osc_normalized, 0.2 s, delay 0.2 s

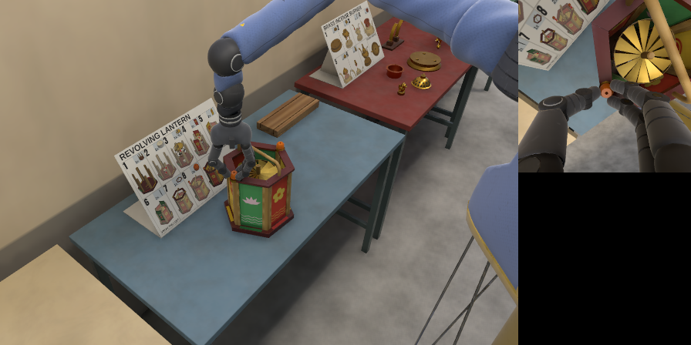R 638 -542 245, 0 -1 -100, -100 1 0, 12, tips 0 -18 176, 15 18 177, -15 15 176. Base. Camera 665 435 1078, -8 -75 -65, -99 11 0

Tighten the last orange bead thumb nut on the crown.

[-0.002, -0.008, -0.003, 0.001, -0.004, -0.534, 1.00, 0.000, -0.020, 0.002, 0.000, 0.012, 0.001, 0.000, 0.007, 0.000, 0.000, 0.000, 0.000]
